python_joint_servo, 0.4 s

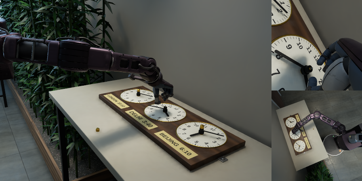R joints 95 60 -111 70 95 -35 -11, 609 -394 68, 9 -15 -98, 95 31 4, 15, tips 14 20 91, 14 59 92, 6 37 62, -8 33 55, -18 32 50. Torso joints 640. Base. Camera 10 -1108 474, 51 78 -36, 84 -54 3
arm.servo_j([1.654, 1.049, -1.931, 1.222, 1.657, -0.610, -0.194])
arm.gripper.move(0.015)
arm.move_thumb(0.014, 0.020, 0.091)
arm.move_index(0.014, 0.059, 0.092)
arm.move_middle(0.006, 0.037, 0.062)
arm.move_ring(-0.008, 0.033, 0.055)
arm.move_little(-0.018, 0.032, 0.050)
torso.move(0.640)
base.move(0.000, 0.000, 0.000)

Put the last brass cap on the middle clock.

arm.servo_j([1.808, 1.368, -1.957, 1.775, 1.274, -0.734, 0.062])
arm.gripper.move(0.014)
arm.move_index(0.014, 0.058, 0.092)
arm.move_ring(-0.008, 0.034, 0.055)
arm.move_little(-0.017, 0.032, 0.049)
